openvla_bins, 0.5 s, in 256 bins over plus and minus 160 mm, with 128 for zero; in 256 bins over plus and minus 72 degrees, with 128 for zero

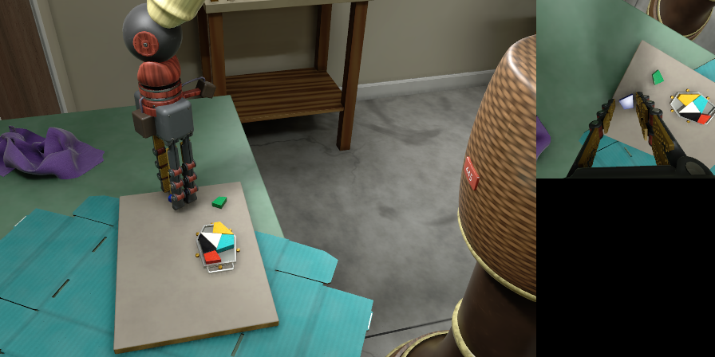R -163 16 870, 0 80 60, 67 45 -59, 42. Camera 584, 0 -79 -61

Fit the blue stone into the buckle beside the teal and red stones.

128 128 128 128 128 128 50
